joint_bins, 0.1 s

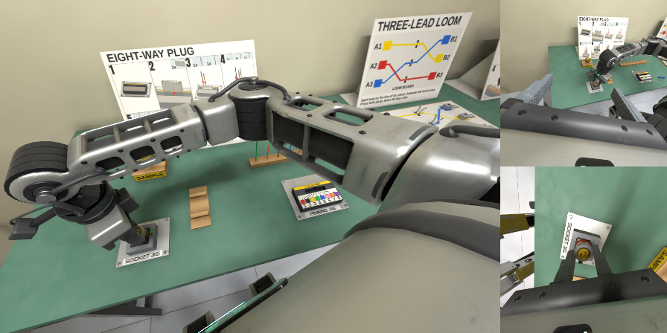R joints 78 -5 -90 87 -102 91 -12, 347 113 58, 0 -1 -100, 97 25 0, 33. L joints 140 121 -66 134 -47 94 -4, 207 334 387, 72 -47 -51, -58 -81 -8, 110. Torso joints 377. Base. Head -29 50. Camera 107 -37 445, 56 -31 -77, -48 -88 0

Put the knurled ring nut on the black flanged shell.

126 128 131 127 126 130 171 53 128 128 128 128 128 128 128 255 128 128 128 128 128 128
